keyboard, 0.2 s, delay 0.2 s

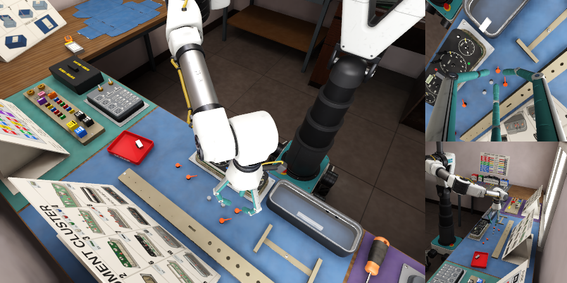R 72 624 280, 0 100 1, -42 1 -91, 37, tips 0 -25 199, 21 12 199, -22 12 199. Base. Camera 684, 0 79 62, 100 0 0

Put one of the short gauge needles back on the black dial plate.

> f7 x14 thumb 0 -5 2 index 4 2 2 middle -4 2 2
